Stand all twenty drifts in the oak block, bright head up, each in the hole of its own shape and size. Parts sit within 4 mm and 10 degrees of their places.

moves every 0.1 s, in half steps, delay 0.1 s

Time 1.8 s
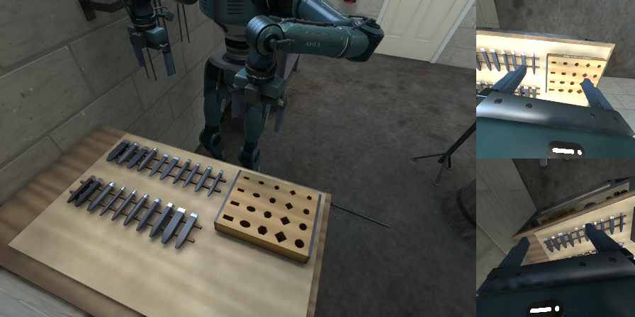C547 R438596441500600500587500450110e399508497 L515599378500600499587500450110e582559411

hold
B500501500
B501503500
B501507499
B502511499
B502514499
B503517499
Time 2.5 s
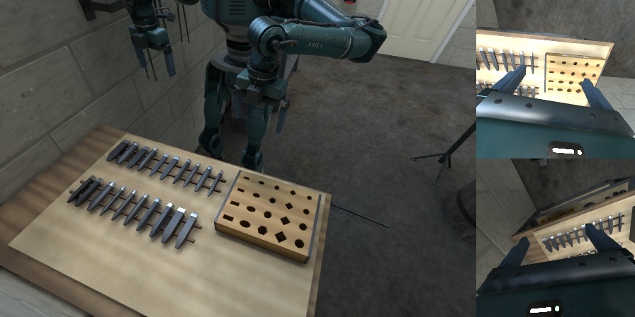C547 R440596440501600500586500450110e401508495 L517599376500600499586500450110e584559409

B503520499
B504523498
B504526498
B505529498
B505531498
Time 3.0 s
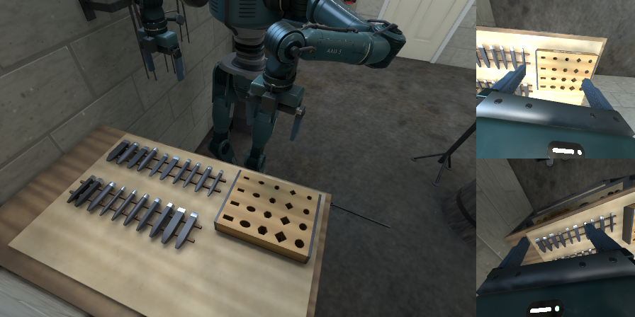C547 R448596433500600500586500449110e410508488 L525599369500600499586500449110e592559401

B505533497
B506534497
B506536497
B506537497
B506538497
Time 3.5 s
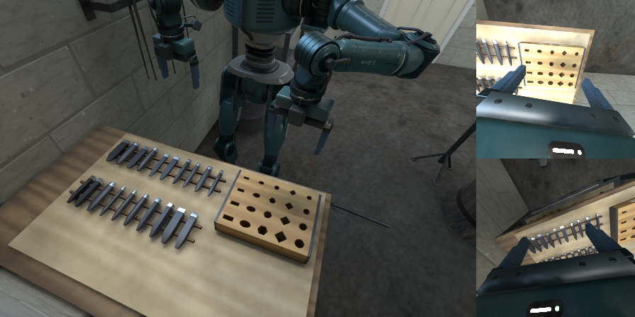C547 R462596421500600500586500448110e424508477 L538599356500600499586500448110e605559388

B506538497
B506538498
B507539497
B507538497
B506537497
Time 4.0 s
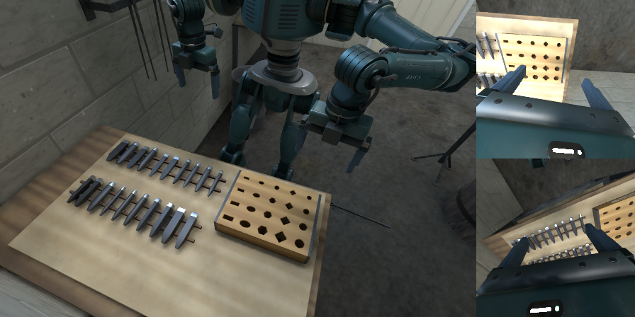C547 R477596408500600500585500447110e440508464 L553599343500600499585500447110e620559373

B505536498
B505535497
B506533497
B506531498
B505528498
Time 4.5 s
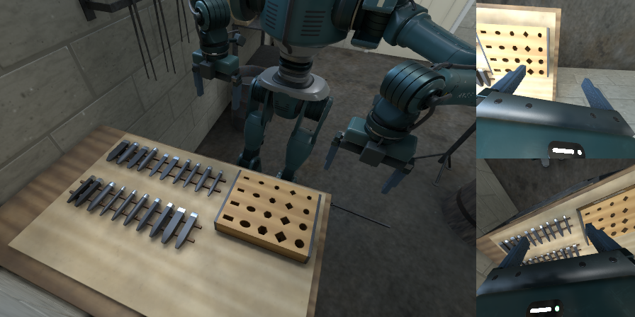C547 R492596396500600500585500447110e454508452 L566599329500600499584500447110e634559359

B504526498
B503524498
B503521499
B503518499
B503514499
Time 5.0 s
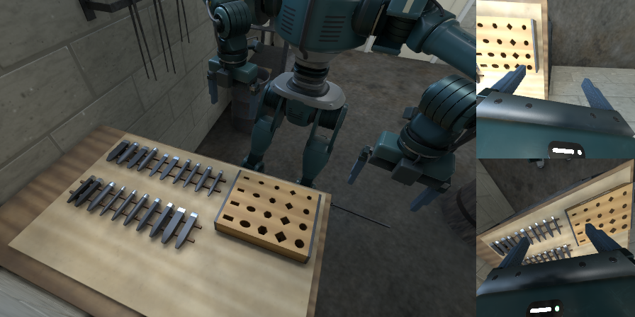C547 R502596387500600500584500446110e465508444 L576599320499600500584500446110e644559349

B502511499
B501508499
hold
hold
hold
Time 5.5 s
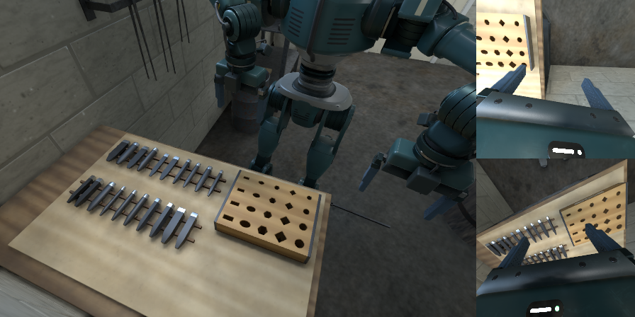C547 R506596383500600501584500446110e469508440 L579599316499600500584500446110e647559345

hold
hold
R500494500500500500460 L500494500
R500486500500500500460 L500486500
R500478500500500500460 L500478500
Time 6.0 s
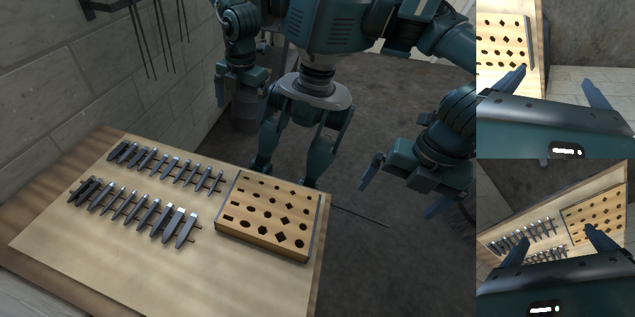C547 R505596383500600500584500446104e469508441 L579599316500600500584500446110e647559345

R500472500500500500460 L500472500
R500468500500500500460 L500468500
R500470500500500500460 L500470500
R500478500500500500464 L500478500
R500484500 L500486500
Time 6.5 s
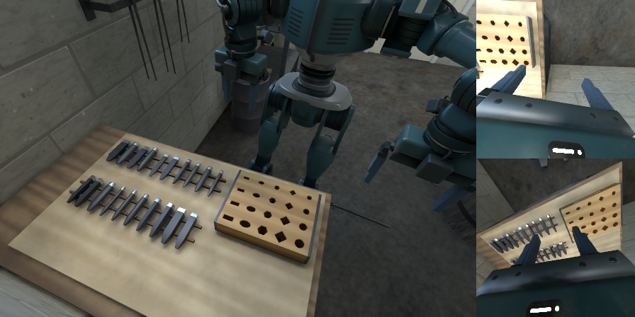C547 R505588383500600500584500446059e469505443 L579591316499600499584500446110e646557345

L497492499
R500498500
L500500500
hold
hold
R500506500 L500506500
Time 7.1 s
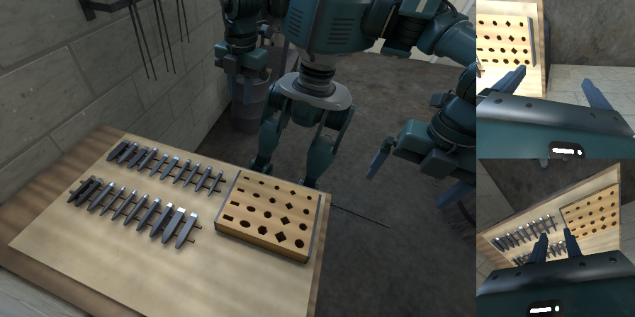C547 R505586383500600500584500446032e469505444 L579589316500600499584500446110e646556344

R500516500e503512501 L500516500e500514500
R500528500e504524502 L500526500e500528500
R500536500e501536502 L500536500e500538500
R500544500e499542498 L500544500e501540502
R500550500e499544496 L500550500e503542501
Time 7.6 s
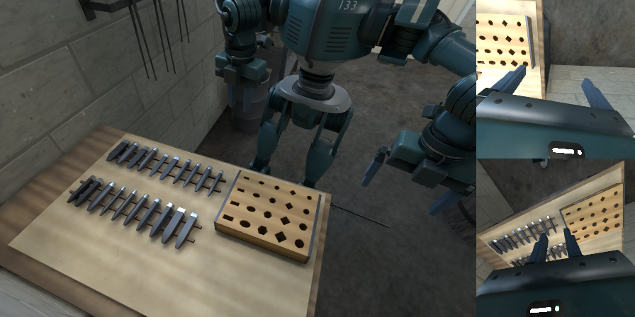C547 R505593383500600500584500446032e469510444 L579596316500600499584500446110e646562345

R500546500e501542497 L500546500e500542500
R500540500e500540500 L500540500e500540500
R500538500e500540500 L500540500e500540500
R500540500e500540500 L500540500e500540500
R500538500e500540500 L500538500e500540500
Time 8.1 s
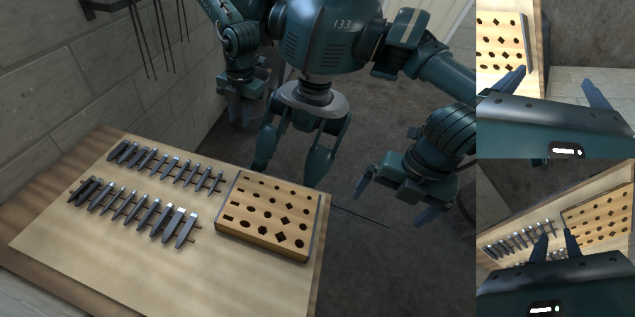C547 R505605383500600500584500446032e469521443 L579608316500600499584500446110e646573345

R500540500e500540500 L500540500e500540500
R500542500e500540500 L500542500e500540500
R500540500e500540500 L500540500e500540500
R500538500e500540500 L500538500e500540500
R500538500e500540500 L500538500e500540500
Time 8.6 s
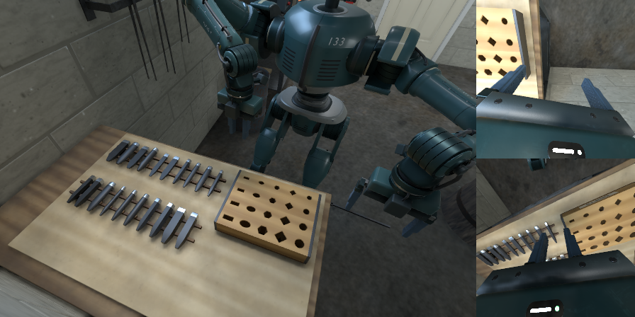C547 R505617383500600500584500446032e469532443 L579619316500600499584500446110e646584345

R500540500e500540500 L500540500e500540500
R500538500e501538502 L500538500e500538500
R500540500e500540500 L500540500e500540500
R500538500e500540500 L500538500e500540500
R500540500e500540500 L500540500e500540500
